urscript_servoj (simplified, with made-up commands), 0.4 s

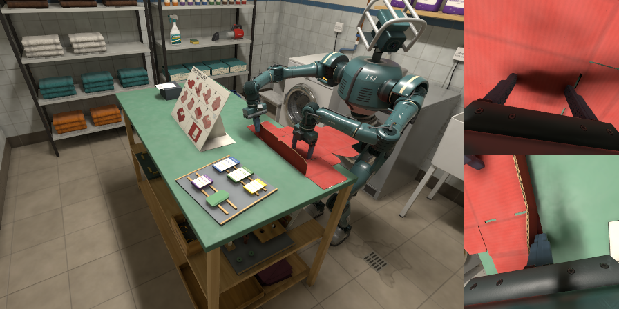R joints 82 30 -79 65 96 -91 -54, 561 -172 47, -11 23 -97, 99 -3 -12, 0. L joints 74 21 -78 91 75 -97 -113, 466 50 15, 0 0 -100, 1 100 0, 90. Torso joints 335. Base. Camera 1299 750 697, -44 -69 -57, -85 52 4
right: servoj([1.4290, 0.5317, -1.3834, 1.1318, 1.6689, -1.5852, -0.9363])
right: rq_move(255)
left: servoj([1.2929, 0.3593, -1.3569, 1.5846, 1.3126, -1.6843, -1.9724])
left: rq_move(47)
set_torso([0.335])
set_base([0.000, 0.000, 0.0000])

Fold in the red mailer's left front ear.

right: servoj([1.4210, 0.5522, -1.3653, 1.3225, 1.7169, -1.5409, -0.7638])
left: servoj([1.2793, 0.3598, -1.3652, 1.5738, 1.3034, -1.6688, -1.9748])
left: rq_move(46)
set_torso([0.332])
set_base([0.000, 0.000, -0.0002])
